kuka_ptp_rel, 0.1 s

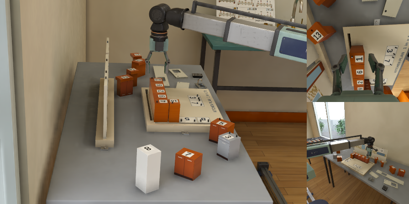R joints 27 95 155 148 0 -95 63, 729 -344 104, 0 -1 -100, -100 0 0, 59. Torso joints 662. Camera 896 1551 717, -8 -93 -37, -100 6 5

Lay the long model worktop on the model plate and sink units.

PTP_REL {A1 1.58, A2 -0.27, A3 3.9, A4 4.0, A5 0.00, A6 0.28, A7 -1.58}
GRIP(64.3)
